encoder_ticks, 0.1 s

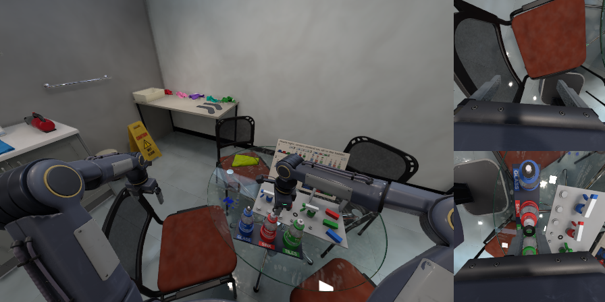R joints 21 34 53 99 -46 77 -39, 447 -139 220, 0 0 -100, 100 -6 0, 23. L joints 18 22 -6 90 -18 61 -16, 445 421 182, 0 0 -100, 0 -100 0, 110. Torso joints 477. Base. Camera 60 12 758, 81 11 -57, 13 -99 0
2289,2439,2651,3172,1526,2919,1602,23,2257,2301,1978,3071,1840,2741,1867,110,477,0,0,2048

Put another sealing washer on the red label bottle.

2287,2444,2646,3178,1520,2910,1607,17,2257,2301,1978,3071,1840,2741,1867,110,477,0,0,2048
